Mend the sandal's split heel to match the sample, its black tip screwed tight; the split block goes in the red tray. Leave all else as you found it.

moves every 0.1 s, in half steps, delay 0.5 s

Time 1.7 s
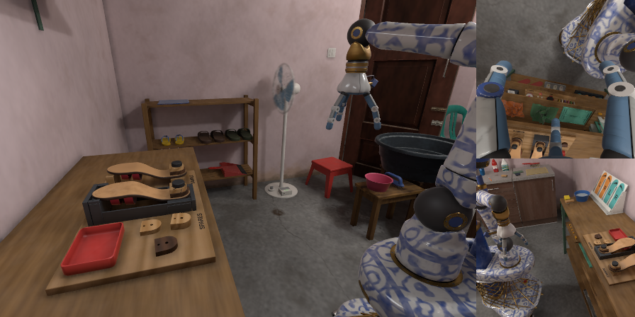C521 R587543440501600499496500400142t500418647i571541647m429541647e640501383

hold
R500496500
R500488500e500488500
R500478500e500476500
R500468500e500466500
R500460500e500462500
R500452500e498460500
R500452500e498460500
R500456500e498460500
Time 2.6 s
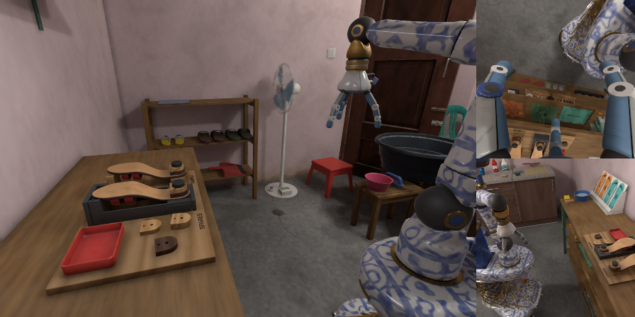C521 R587541440501600499496500400142t500418647i571541647m429541647e640500383

R500458500e498460500
R500462500e500460500
R500462500e500460500
R500460500e500460500
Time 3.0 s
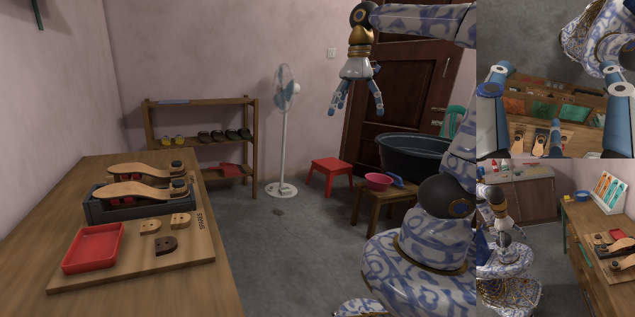C521 R587531440501600500496500400142t500418647i571541647m429541647e640492383

R500460500e500460500
R500460500e500460500
R500460500e500460500
R500458500e500460500
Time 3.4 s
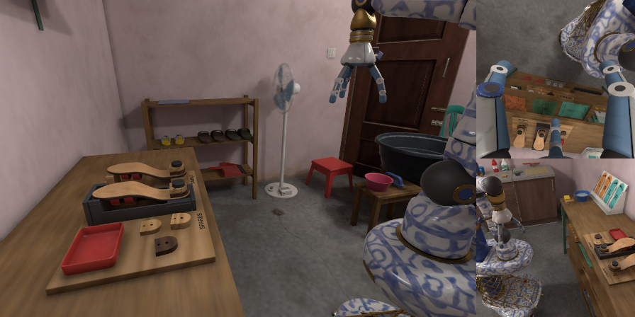C521 R587522440501600499496499400142t500418647i571541647m429541647e640483383

R500464500e502462500
R500462500e500460500
R500458500e500460500
R500460500e500460500
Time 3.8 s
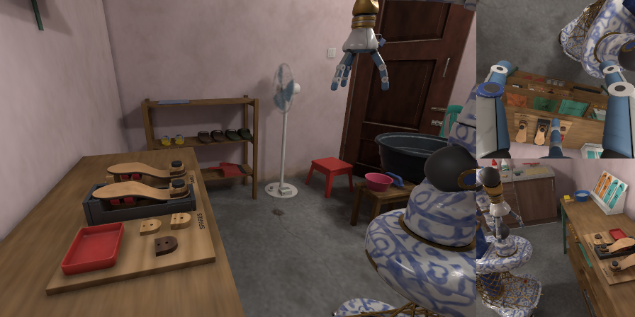C521 R587513440501600499496500400142t500418647i571541647m429541647e640474383

R500462500e500460500
R500462500e500460500
R500466500e502460500
R500474500e504462499
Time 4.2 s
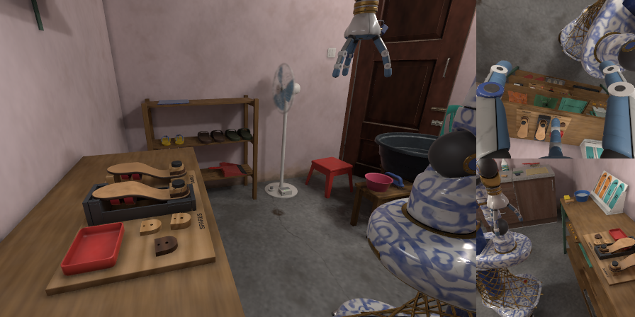C521 R587504440501600499496500400142t500418647i571541647m429541647e640465383

R500484500e504476501
hold
hold
hold
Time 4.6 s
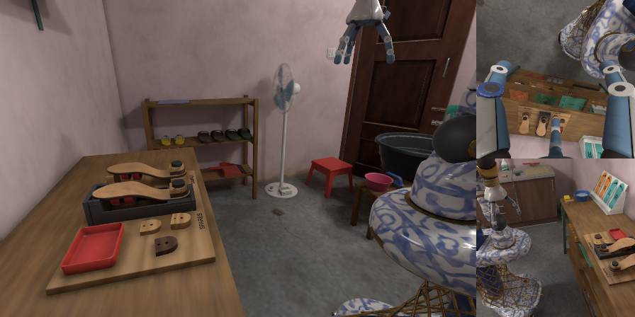C521 R587496440501600499496499400142t500418647i571541647m429541647e640457383

B504500500
B511500500
R496500501 B521500500
B529500500
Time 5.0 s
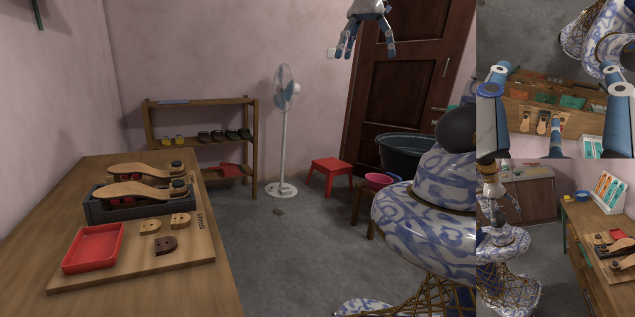C521 R587493440501600499496499400142t500418647i571541647m429541647e641451383

B536500500
B541500500
B543500500
B544500500
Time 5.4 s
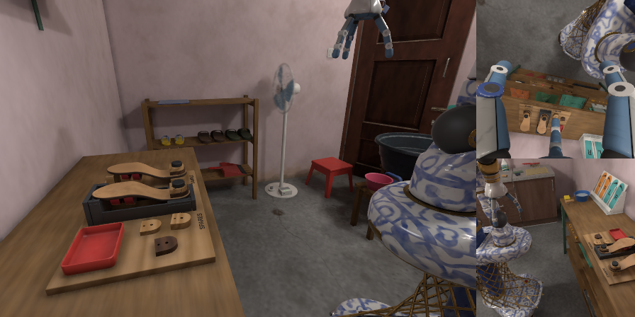C521 R584493440500600499496500400142t500418647i571541647m429541647e638451383

B543500500
B540500500
B534500500
B527499500
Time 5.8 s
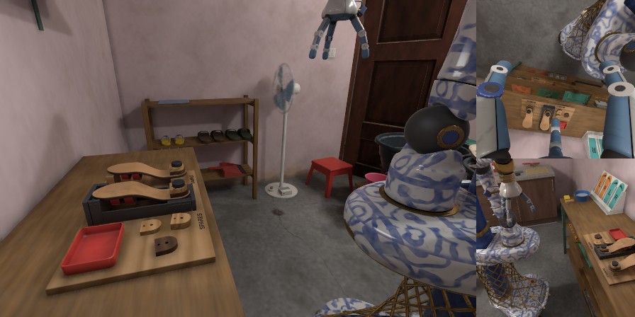C521 R567493441501600499496500400142t500418647i571541647m429541647e623451383

B518499500
B509500500
hold
hold
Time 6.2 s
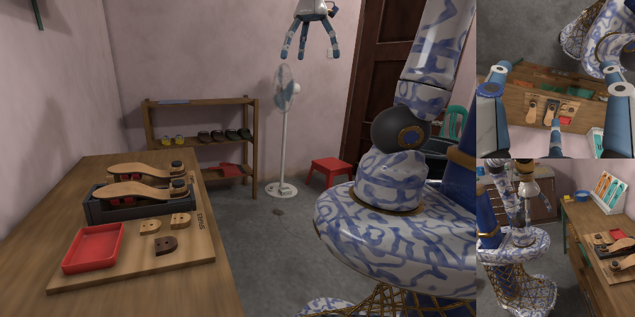C521 R548493441501600499496500400142t500418647i571541647m429541647e604451384

hold
hold
R498500500500502500500
R495504497500508500500t500506500i495497500m505497500
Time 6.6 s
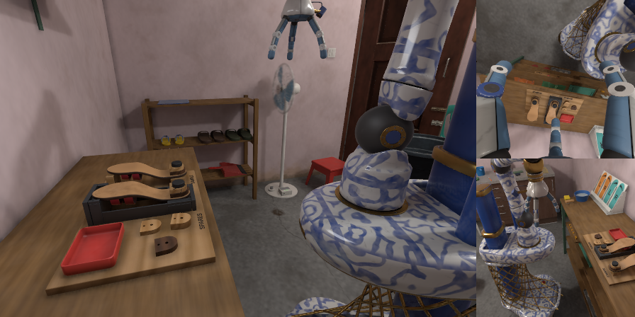C521 R541493442501600499496499400142t500418647i571541647m429541647e595451385

R489510494502520502500t500512500i490494500m510494500
R473522485502548502500t500511500i490494500m510494500
R457536475500574500500t500509499i491495499m509495499
R444546470498594500500t500506500i491495500m509495500
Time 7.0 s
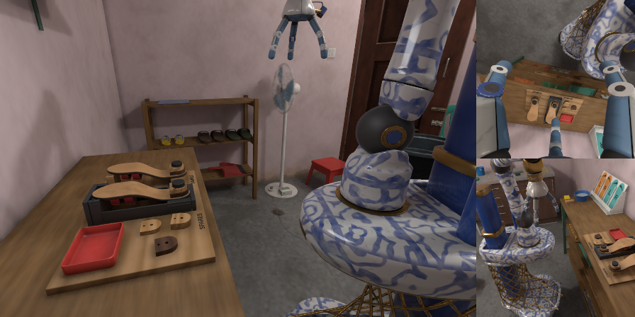C521 R542493442501600499496500400142t500418647i571541647m429541647e595451385

R439550468498604502500t500505500i490495500m510495500
R439554466500608502500t500506500i490494500m510494500
R439554466500608502500t500507500i490494500m510494500
R439552466498608502500t500508500i490494500m510494500
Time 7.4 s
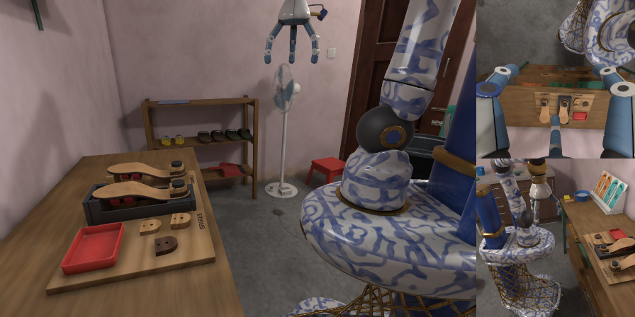C521 R537497439500600501469501405124t500430647i561535647m439535647e595451384

R439552468498608502500t500508500i490494500m510494500
R439552466498608502500t500508500i490494500m510494500
R437552467500608502500t500508500i490494500m510494500
R437552467500610502500t500509500i489494500m511494500
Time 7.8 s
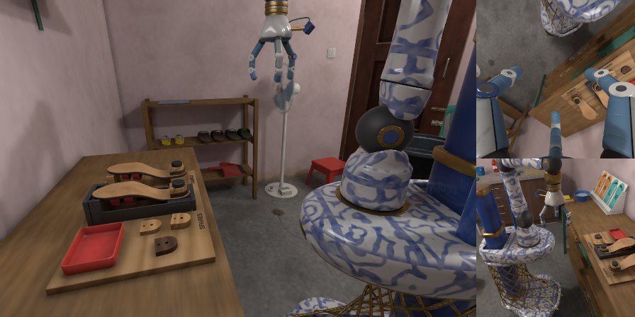C521 R524509432501600501410501455102t500437647i549529647m451529647e589450383

R439552466499608504500t500510500i489494500m511494500
R439552466499606504500t500512500i495497500m505497500
R439552466498606502500t500512500i495497500m505497500
R437552467498608502500t500512500
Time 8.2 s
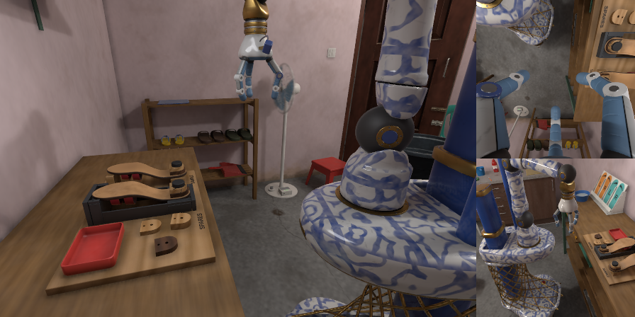C521 R510520425501600500407501537078t500447647i538522647m462522647e581450384

R437552467500610502500t500504499i492496498m508496498
R439552466500608502500t500513496i481489492m519489492
R439552466500608502500t500501500i499500500m501500500
R437552467498608502500t500509498i494496497m506496497
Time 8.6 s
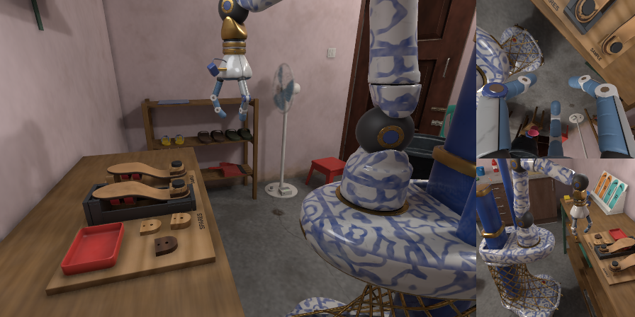C521 R496532418501600500464500593054t500460647i528516647m472516647e570451386

R437552467498608502500t500497502i511506504m489506504
R437552469500608502500
R439550468500604502500
R452540472500584502500
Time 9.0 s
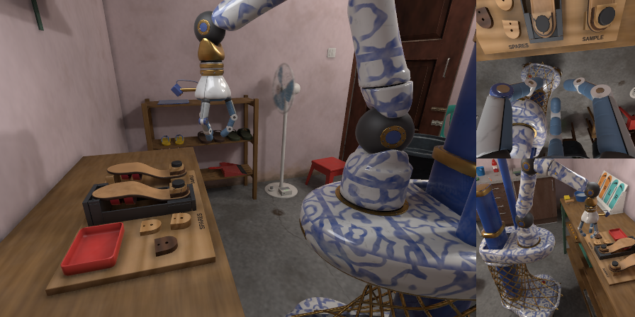C521 R482544411501600500546499589027t500472645i516509643m484509643e557453387

R464530480500564502500
R471526485500554500500e463528452
R475522488500542500500e465530431
R484512489500528502500e477524439
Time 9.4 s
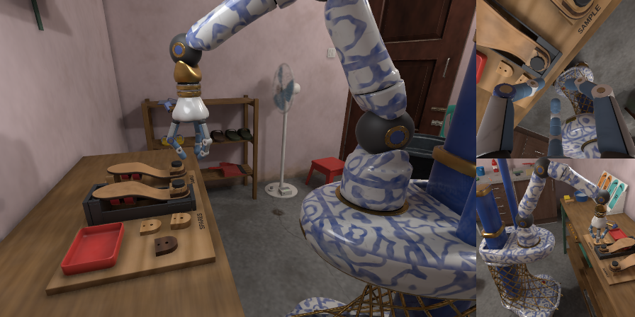C521 R469556403501600500596499526039t500471646i524514646m476513646e542459384

R491504496500514502500e487514464
Re496506487
R500500500
R502500500500500500500
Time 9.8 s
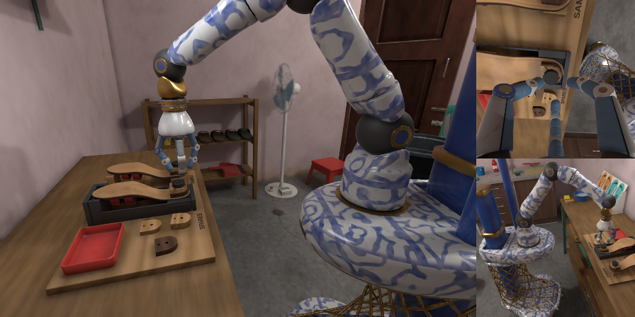C521 R461564399501600500598499478043t500470647i526515647m474515647e531466378

hold
hold
R501514506e493508493
R502528510e485514486
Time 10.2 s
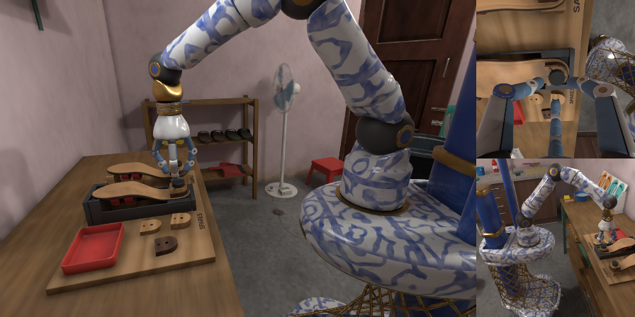C521 R459564398500600500595500469043t500470647i526515647m474515647e527469369

R501528506e485516486
R501522504t500503500i497498500m503498500e490512490
R500518502t500505500i495497500m505497500
R500512500t500505500
Rt500505500i495497500m505497500
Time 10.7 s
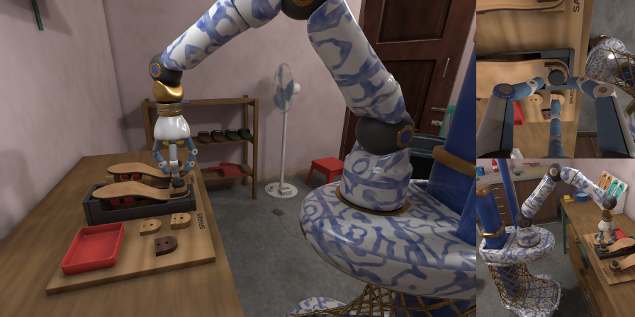C521 R459566399500600500595500468043t500470647i526515647m474515647e527470368

R500502500t500505500i496498500m504498500
Rt500506498i492495497m508495497
Rt500515493i480489489m519489489
Rt500522488i472484481m527485482
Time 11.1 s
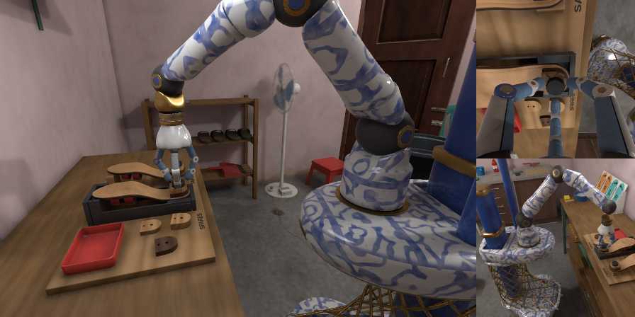C521 R459571400500600500595500468038t500473647i524514647m476513647e524473366

R500504500500496500500t500518491i476486485m523487486
R500508500500486500500t500510495i484491491m516492491
R500510500500448500500t500504499i490494495m511495495
R500508500500408500500t500500501i495497498m505498498
